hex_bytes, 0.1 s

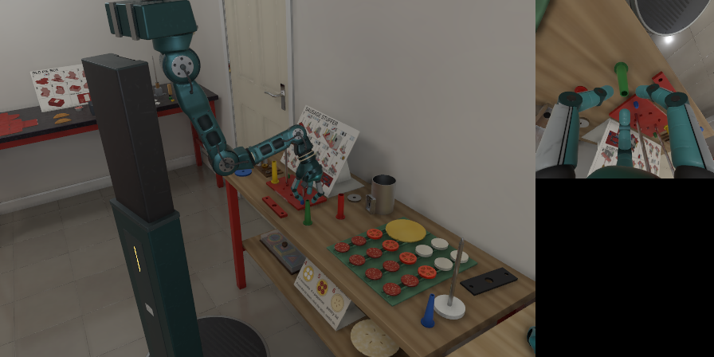R 108 786 1353, -4 98 17, -70 -15 70, 39, tips 0 -28 153, 24 14 153, -24 14 152. Base. Camera 906, -2 46 89, 100 5 0

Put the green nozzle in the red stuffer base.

8077F785E800800800BBC800800800800800800800800800800800800
